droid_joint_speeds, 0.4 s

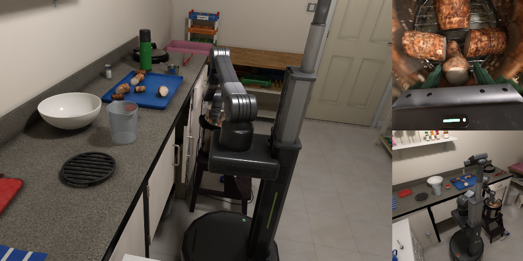R joints 74 83 57 0 40 112, 166 -606 675, 0 1 -100, 10 100 1, 70. Torso joints 530. Base. Camera 154 1137 1640, 7 -86 -50, -99 -11 6

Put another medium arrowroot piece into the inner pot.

[0.00, -0.25, 0.15, 0.00, 0.09, -0.02, 0.36, 0.000, 0.000, 0.000, 0.000]
